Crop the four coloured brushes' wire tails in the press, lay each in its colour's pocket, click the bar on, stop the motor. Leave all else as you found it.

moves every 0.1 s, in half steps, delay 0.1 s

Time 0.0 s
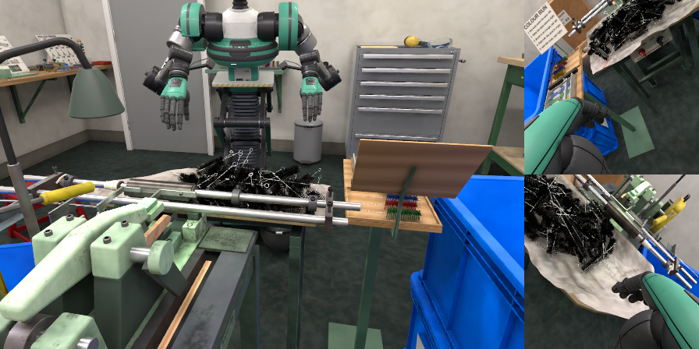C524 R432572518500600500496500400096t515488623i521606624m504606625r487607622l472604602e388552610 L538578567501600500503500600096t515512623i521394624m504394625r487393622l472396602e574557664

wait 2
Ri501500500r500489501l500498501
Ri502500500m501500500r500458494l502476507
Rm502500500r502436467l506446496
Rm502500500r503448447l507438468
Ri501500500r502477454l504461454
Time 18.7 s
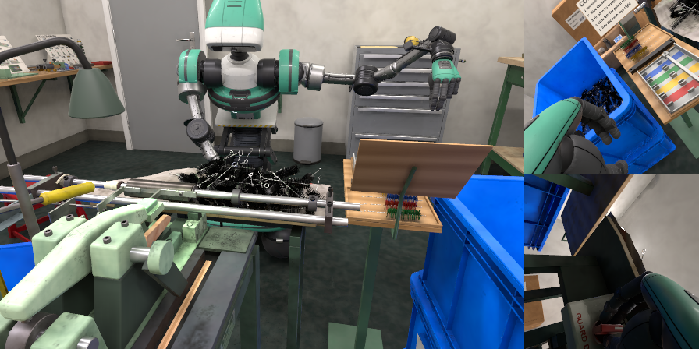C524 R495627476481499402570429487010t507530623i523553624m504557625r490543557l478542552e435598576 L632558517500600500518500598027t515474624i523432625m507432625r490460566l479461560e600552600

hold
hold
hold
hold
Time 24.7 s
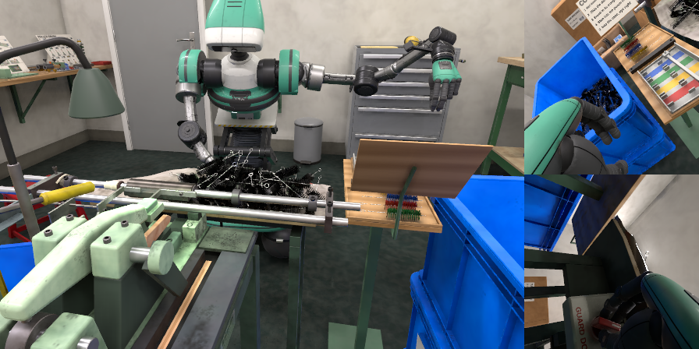C524 R494627477482500402576437486010t514533623i524558625m504557626r490543557l478542552e427600576 L632558516500600500518500598027t515474624i523432625m507432625r490460566l479461560e600552600

hold
hold
hold
hold
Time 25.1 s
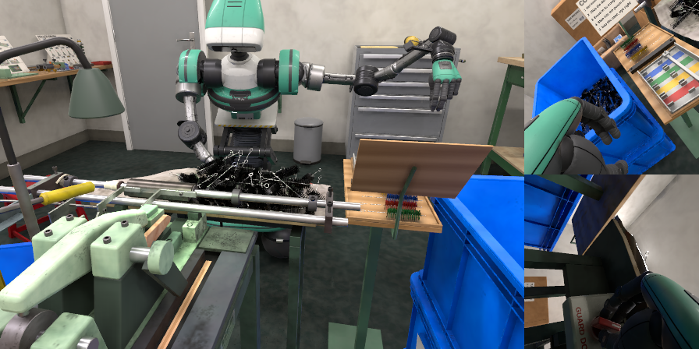C524 R494627477482500402576437486010t514533623i524558625m504557626r490543557l478542552e427600576 L632558516500600500518500598027t515474624i523432625m507432625r490460566l479461560e600552600

hold
hold
hold
hold
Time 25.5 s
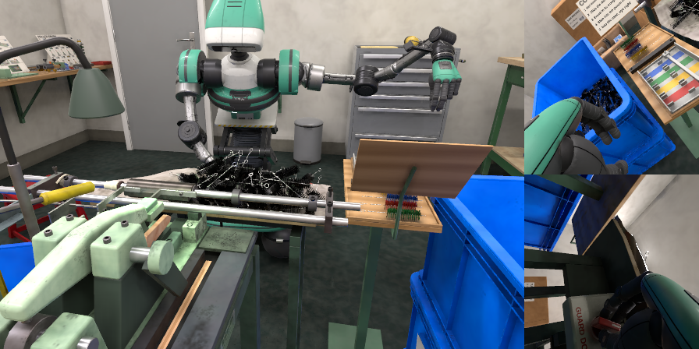C524 R494627477482500402576436486010t514533623i524558625m504558626r490543557l478542552e427600576 L632558516500600500518500598027t515474624i523432625m507432625r490460566l479461560e600552600

hold
hold
hold
hold
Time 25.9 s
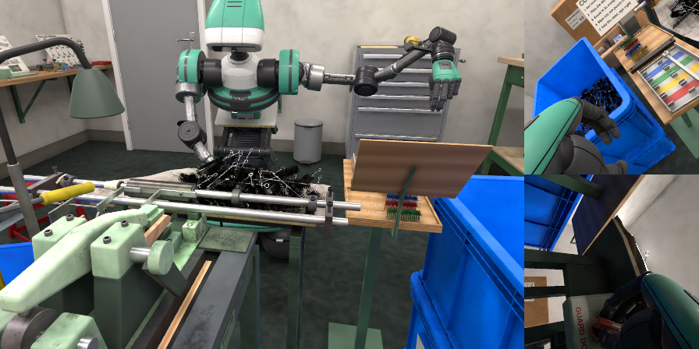C524 R494627477482500402576436486010t514533623i524558625m504558626r490543557l478542552e427600576 L632558516500600500518500598027t515474624i523432625m507432625r490460566l479461560e600552600

hold
hold
hold
hold
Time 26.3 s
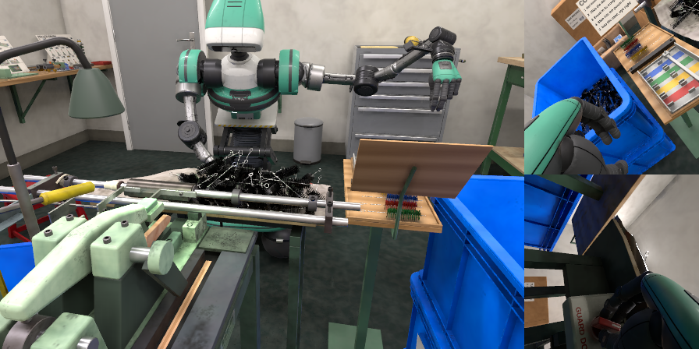C524 R494627477482500402576436486010t514533623i524558625m504558626r490543557l478542552e427600576 L632558516500600500518500598027t515474624i523432625m507432625r490460566l479461560e600552600

hold
hold
hold
hold
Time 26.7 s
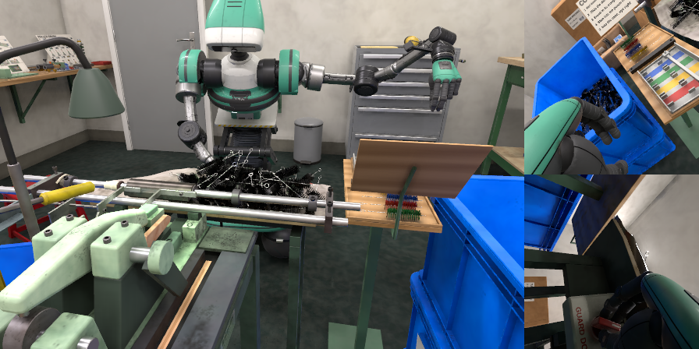C524 R494627477482500402576436486010t514533623i524558625m504557626r490543557l478542552e427600576 L632558516500600500518500598027t515474624i523432625m507432625r490460566l479461560e600552600

hold
hold
hold
hold
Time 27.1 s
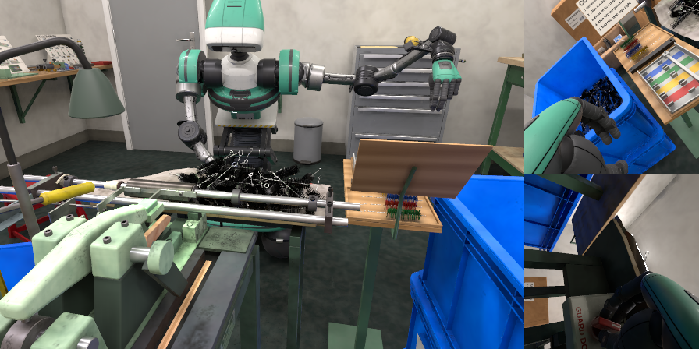C524 R494627477482500402576436486010t514533623i524558625m504558626r490543557l478542552e427600576 L632558516500600500518500598027t515474624i523432625m507432625r490460566l479461560e600552600

R500500500500500500500
hold
hold
hold
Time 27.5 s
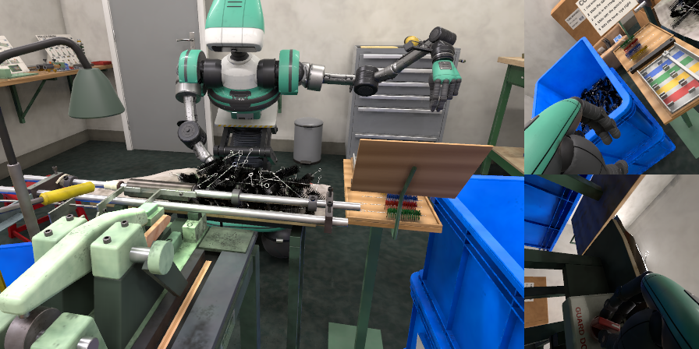C524 R494627477482500402576436486010t515532624i524557625m504557626r490543557l478542552e426600576 L632559516500600500518500598027t515474624i523432625m507432625r490460566l479461560e600552600

R500500500
hold
hold
hold
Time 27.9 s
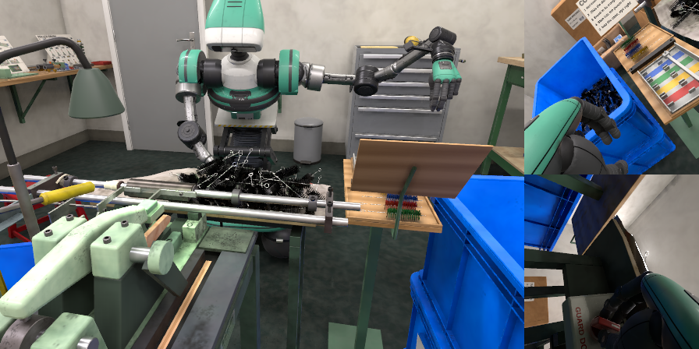C524 R494627477482500402576437486010t515532624i524557625m504557626r490543557l478542552e426600576 L632558516500600500518500598027t515474624i523432625m507432625r490460566l479461560e600552600

Rt503522491m501487492r500500499l500500499
Rt502514495i498494497m501493495r500499500l500499500
R500500500t501498499i499508500m501509499r500499502l500499502
Rt500485501i500515500m501520500r500499505l501497506
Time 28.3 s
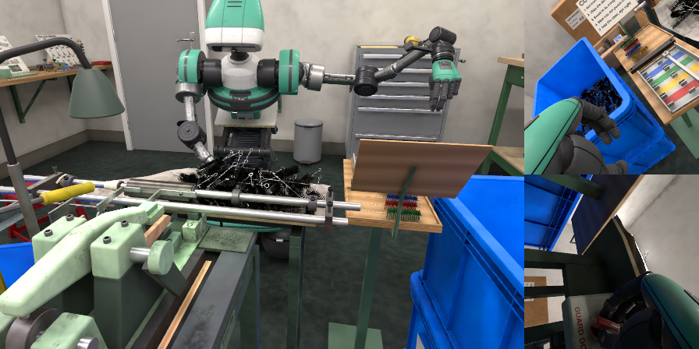C524 R494627477482500402576436486011t515532623i524558625m506557626r490542557l478541552e426600576 L632558516500600500518500598027t515474624i523432625m507432625r490460566l479461560e600552600

Rt500482501i501515500m501519500r500499505l501498507
Ri500516500m500515500r500497505l501499505
Rt500494500i500509500m500505499r500498504
Rm500502500l500500501
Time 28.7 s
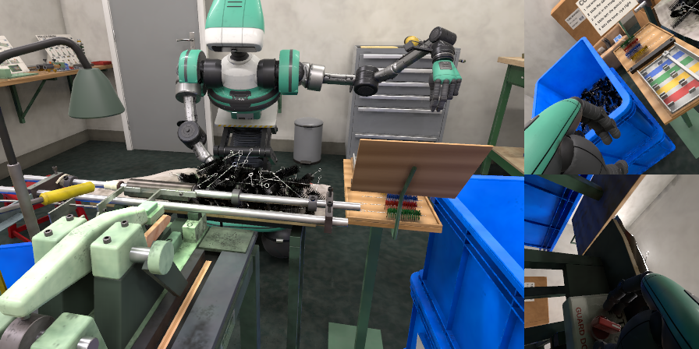C524 R494627477482500402576437486046t515516624i524576625m506578625r490540563l479539558e426600576 L632559516500600500518500598027t515474624i523432625m507432625r490460566l479461560e600552600

hold
Rr500501501
R501500503r500501501
R503504523502500501500
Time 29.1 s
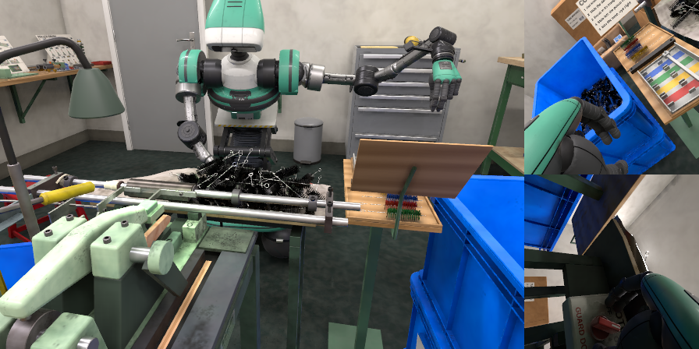C524 R494627477482500402576437486048t515515624i524578625m506579625r490540565l478539559e426600576 L632559516500600500518500598027t515474624i523432625m507432625r490460566l479461560e600552600

R506510548e469518517
R510508573503500499500e464524525
R515502588e463528534
R515492595498500496500
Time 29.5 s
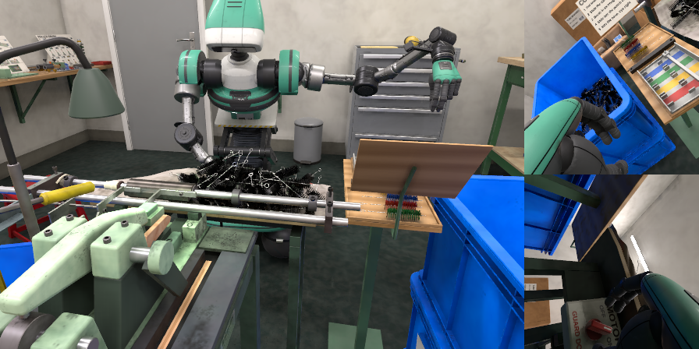C524 R496628488482502402576437485048t515515624i524578625m506579625r490540566l478539559e419605582 L632559516500600500518500598027t515474624i523432625m507432625r490460566l479461560e600552600

R511484595496500491500
R500454582494502475500
R486426566491502460500
R478406549495500450500e472502509
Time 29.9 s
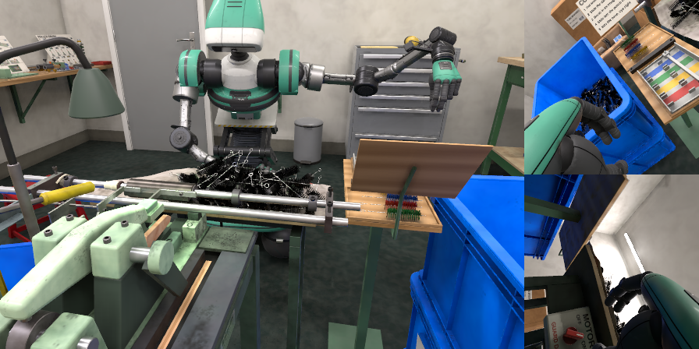C524 R497621507482502402567427486048t515515624i524578625m506579625r490540566l478539559e413610589 L632559516500600500518500598027t515474624i523432625m507432625r490460566l479461560e600552600

R474402536501500447500e472498504
R473402521513498447500e476502509
R473406510522498451500e480504514
R472406504526496453500e486504512
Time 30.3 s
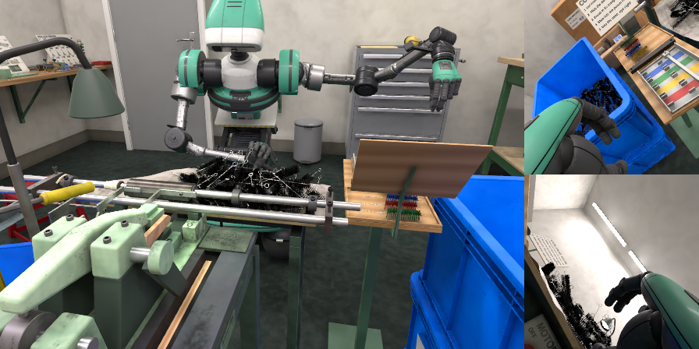C524 R492604513485512402540410483048t515515624i524578625m506579625r490540566l478539559e408610590 L632559516500600500518500598027t515474624i523432625m507432625r490460566l479461560e600552600

R472406504528496454500e493504512
R472408504529496455500e501506510
R470410503528496456500e510506506
R466420494532494458500e512502500
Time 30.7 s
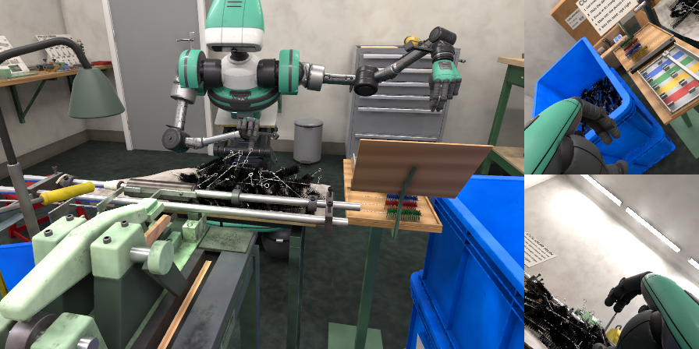C524 R486583514498539408505408461048t515515624i524578625m506579625r490540566l478539559e407611593 L632559516500600500518500598027t515474624i523432625m507432625r490460566l479461560e600552600

R462430482536490463500e511498490
R458442473540486468500e501488475
R457452467542484472500e484472456
R456456464543482474500e477460445
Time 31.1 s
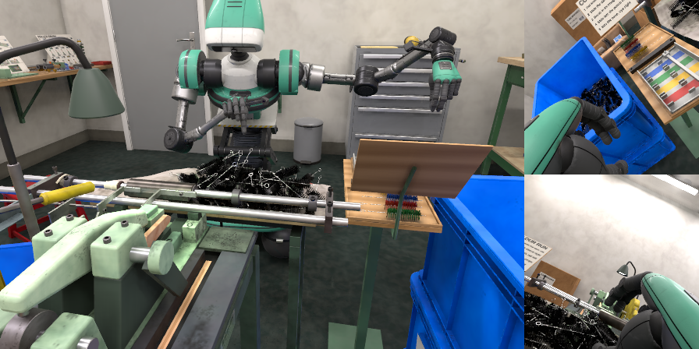C524 R478570511518561423487423437048t515515624i524578625m506579625r490540566l478539559e407608588 L632559516500600500518500598027t515474624i523432625m507432625r490460566l479461560e600552600

R455460466542482476500e469454442
R463468473536484479500e478460454
R475474480527488486500e492472470
R487486490514494492500
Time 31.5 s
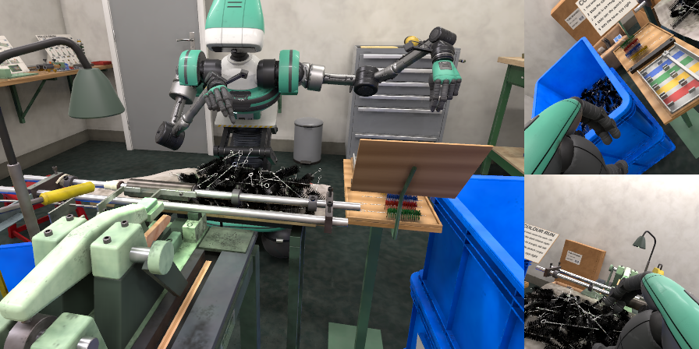C524 R471564505535574443485444418048t515515624i524578625m506579625r490540566l478539559e402602580 L632559516500600500518500598027t515474624i523432625m507432625r490460566l479461560e600552600

hold
R500500500
hold
hold
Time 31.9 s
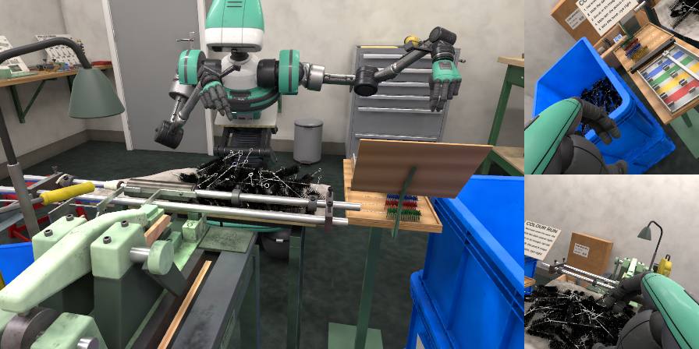C524 R470562504539576449485450415048t515515624i524578625m506579625r490540566l478539559e403600578 L632559516500600500518500598027t515474624i523432625m507432625r490460566l479461560e600552600

hold
hold
Re485490494
Re456468483
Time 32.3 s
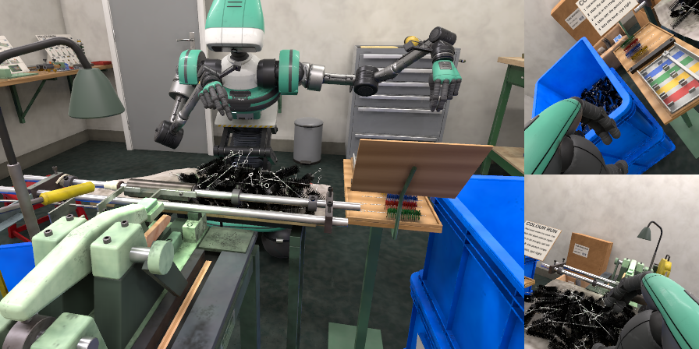C524 R470562504539576449485450415048t515515624i524578625m506579625r490540566l478539559e403600578 L632559516500600500518500598027t515474624i523432625m507432625r490460566l479461560e600552600

Re435446475
Re430436477
Re433430479
R500500500e441428481
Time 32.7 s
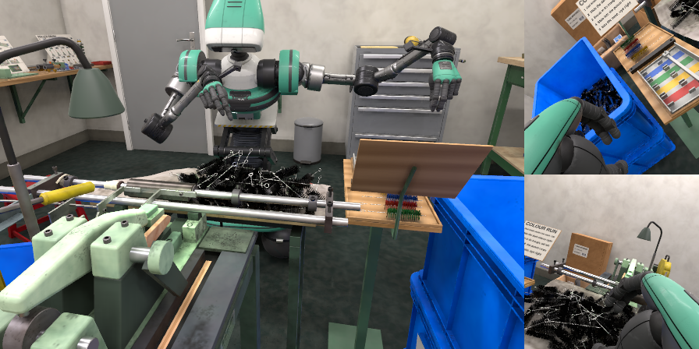C524 R470562504539576448485450415048t515515624i524578625m506579625r490540566l478539559e391591574 L632558516500600500518500598027t515474624i523432625m507432625r490460566l479461560e600552600

Re448426485
R497500501e453424488
R497498501502500501500e467444492
Re488476497
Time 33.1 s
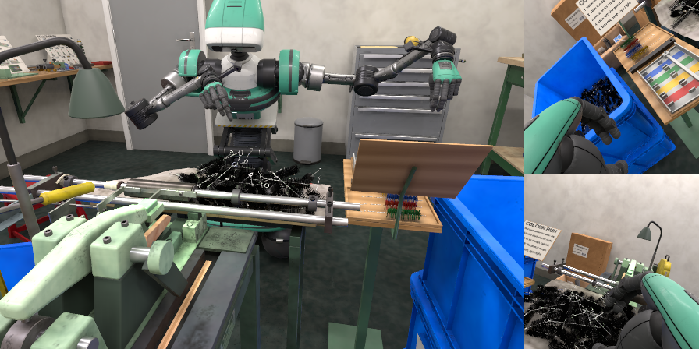C524 R470562504539576448485450415048t515515624i524578625m506579625r490540566l478539559e380575570 L632559516500600500518500598027t515474624i523432625m507432625r490460566l479461560e600552600

hold
hold
hold
hold
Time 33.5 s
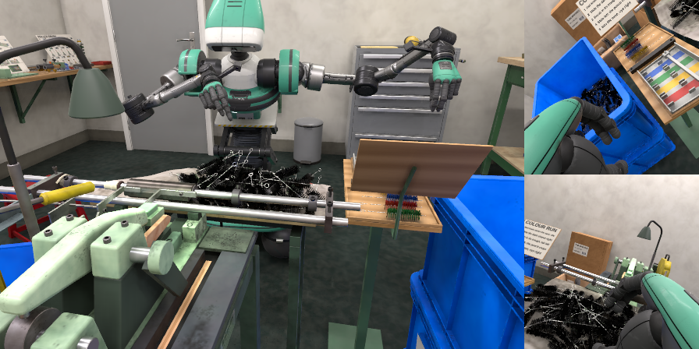C524 R470562504539577449485450415048t515515624i524578625m506579625r490540566l478539559e378572570 L632559516500600500518500598027t515474624i523432625m507432625r490460566l479461560e600552600

hold
B501500500
B504498500
B508496500
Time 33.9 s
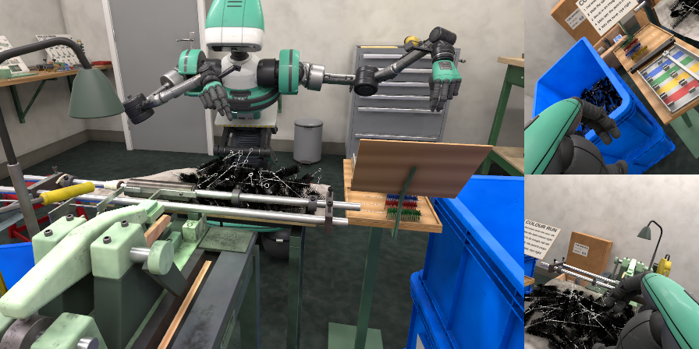C524 R470562504539577449485450415048t515515624i524578625m506579625r490540566l478539559e378572569 L632559516500600500518500598027t515474624i523432625m507432625r490460566l479461560e600552599

R498502499 B513494500
B517492500
B521490500
B525489500
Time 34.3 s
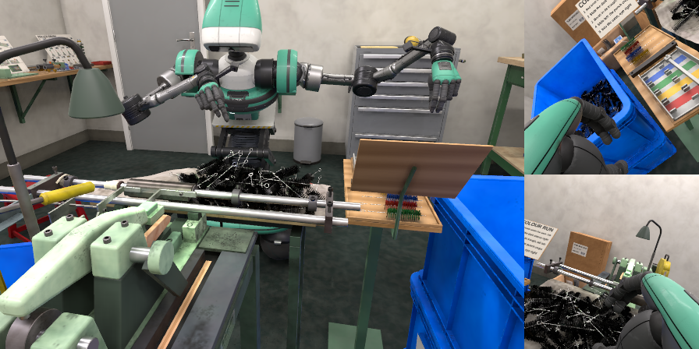C524 R467562499539577449485450415048t515515624i524578625m506579625r490540566l478539559e375572565 L629559511500600500518500598027t515474624i523432625m507432625r490460566l479461560e597552595

B528487500
B531485500
B534484500
B536483500
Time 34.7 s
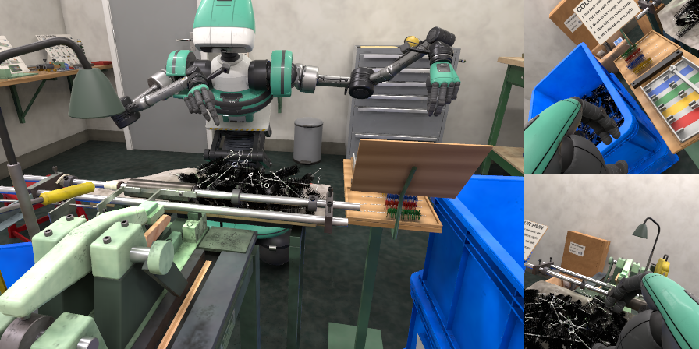C524 R459562486539577449485450415048t515515624i524578625m506579625r490540566l478539559e367572550 L621559499500600500518500598027t515474624i523432625m507432625r490460566l479461560e589552580

B537483500
B539482500
B539482500
B539482500
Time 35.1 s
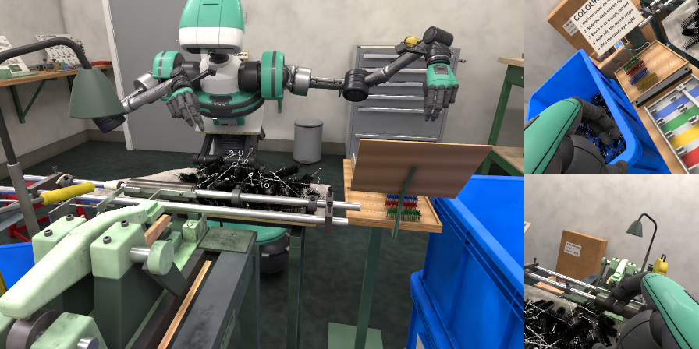C524 R451562473539577449485450415048t515515624i524578625m506579625r490540566l478539559e360572539 L614559485500600500518500598027t515474624i523432625m507432625r490460566l479461560e582552569

B539482500
B538482500
B536483500
B534484500
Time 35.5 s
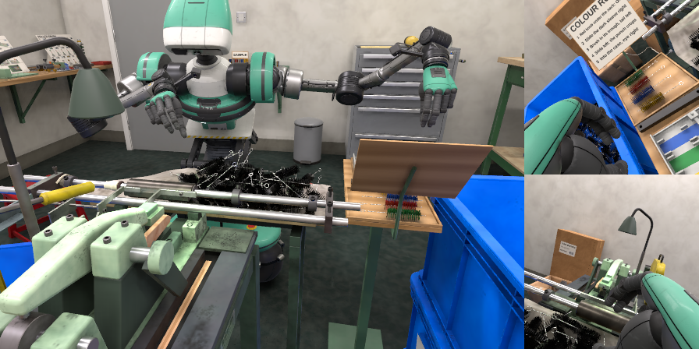C524 R442562457539577449485450414048t515515624i524578625m506579625r490540566l478539559e351572523 L604559469500600500518500598027t515474624i523432625m507432625r490460566l479461560e573552553

B532485501
B529487500
B526488500
B522490500
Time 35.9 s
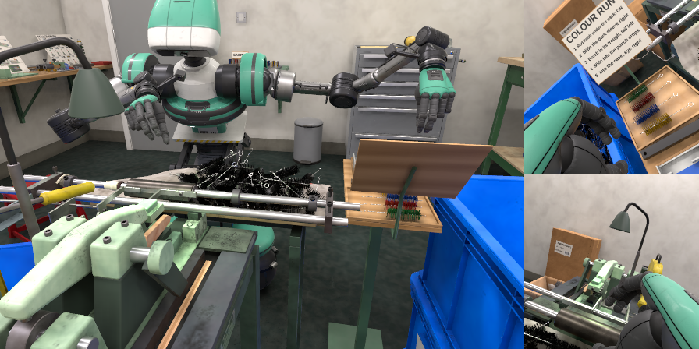C524 R434562442539577449485450414048t515515624i524578625m506579625r490540566l478539559e342572507 L596559455500600500518500598027t515474624i523432625m507432625r490460566l479461560e564552538

B518492500
B513494500
B509495500
B505497500
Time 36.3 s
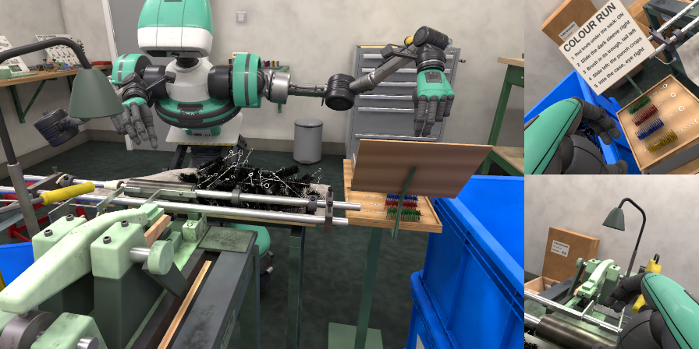C524 R430562436539577449485450414048t515515624i524578625m506579625r490540566l478539559e339572502 L592559449500600501518499598027t515474624i523432625m507432625r490460566l479461560e561552533

hold
hold
hold
hold
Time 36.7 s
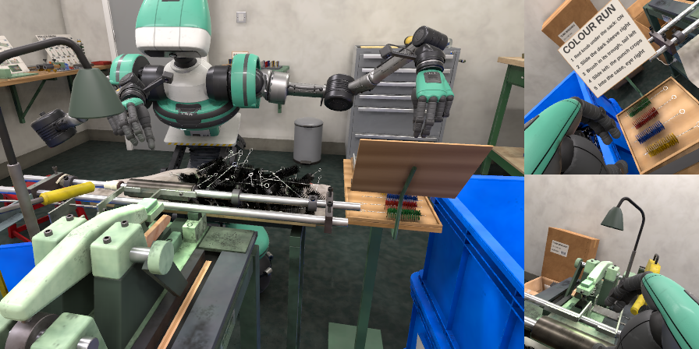C524 R429562435539577449485450414048t515515624i524578625m506579625r490540566l478539559e338572501 L592559448500600500518500598027t515474624i523432625m507432625r490460566l479461560e560552531

hold
hold
hold
hold
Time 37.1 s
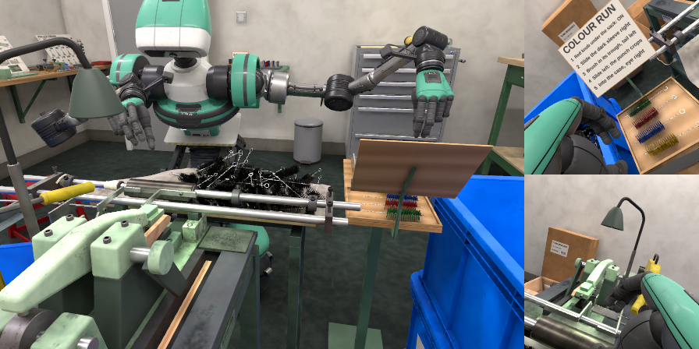C524 R429562435539577449485450414048t515515624i524578625m506579625r490540566l478539559e338572501 L592559448500600500518500598027t515474624i523432625m507432625r490460566l479461560e560552531

hold
hold
hold
hold
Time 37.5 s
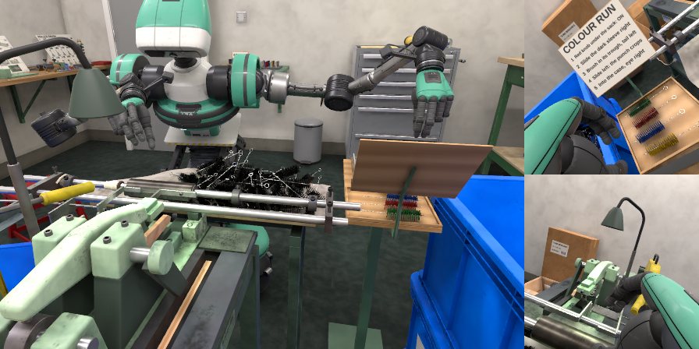C524 R430562435539577449485450414048t515515624i524578625m506579625r490540566l478539559e338572501 L592559448500600500518500598027t515474624i523432625m507432625r490460566l479461560e560552531

hold
hold
hold
hold
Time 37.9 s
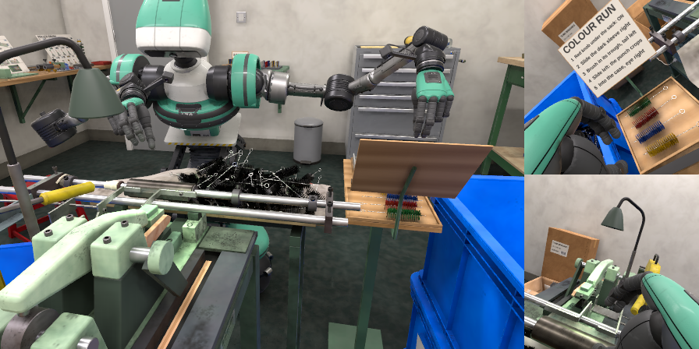C524 R430562435539577449485450414048t515515624i524578625m506579625r490540566l478539559e338572501 L592559448500600500518500598027t515474624i523432625m507432625r490460566l479461560e560552531

hold
hold
hold
hold
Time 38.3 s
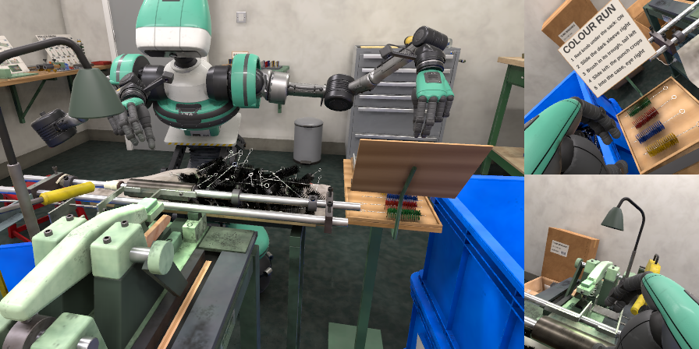C524 R430562435539577449485450414048t515515624i524578625m506579625r490540566l478539559e338572501 L592559448500600500518500598027t515474624i523432625m507432625r490460566l479461560e560552531

hold
hold
hold
hold
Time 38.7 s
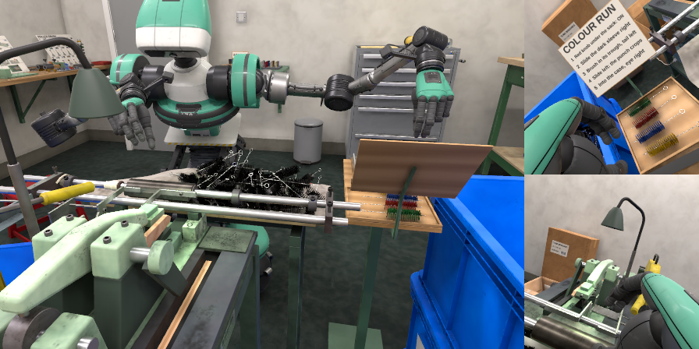C524 R430562435539577449485450414048t515515624i524578625m506579625r490540566l478539559e338572501 L592559448500600500518500598027t515474624i523432625m507432625r490460566l479461560e560552531

hold
hold
hold
hold
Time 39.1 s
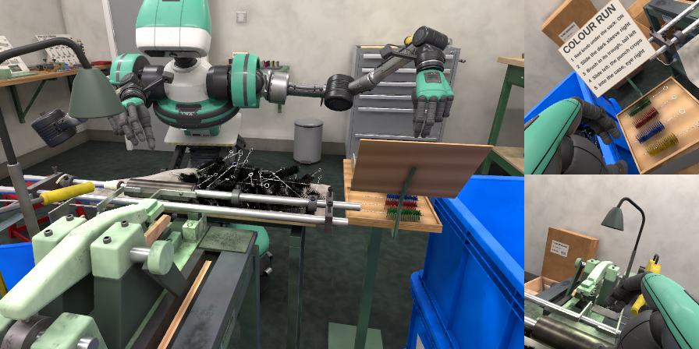C524 R430562435539577449485450414048t515515624i524578625m506579625r490540566l478539559e338572501 L592559448500600500518500598027t515474624i523432625m507432625r490460566l479461560e560552531

hold
hold
hold
hold
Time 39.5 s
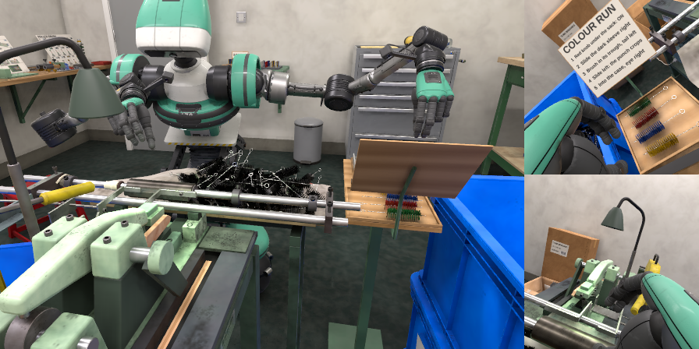C524 R430562435539577449485450414048t515515624i524578625m506579625r490540566l478539559e338572501 L592559448500600500518500598027t515474624i523432625m507432625r490460566l479461560e560552531

hold
hold
hold
hold
